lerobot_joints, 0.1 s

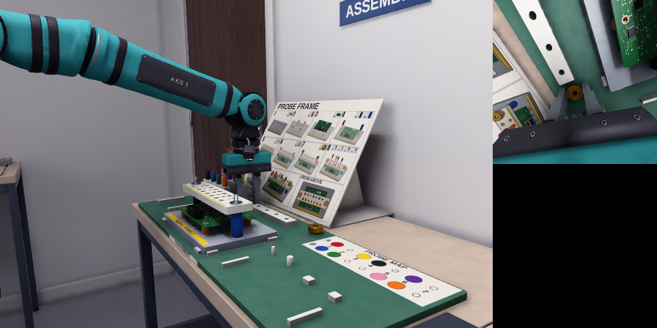R joints -5 1 107 0 71 -71, 656 53 26, 0 0 -100, -97 24 0, 29. Camera 178 -729 265, 51 84 -16, 85 -52 -3
{"j1.pos": -5.2, "j2.pos": 1.4, "j3.pos": 107.1, "j4.pos": -0.1, "j5.pos": 71.2, "j6.pos": -71.1, "grip.pos": 26}

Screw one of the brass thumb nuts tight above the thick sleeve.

{"j1.pos": -5.2, "j2.pos": 1.2, "j3.pos": 106.5, "j4.pos": -0.1, "j5.pos": 72.0, "j6.pos": -71.1, "grip.pos": 0}
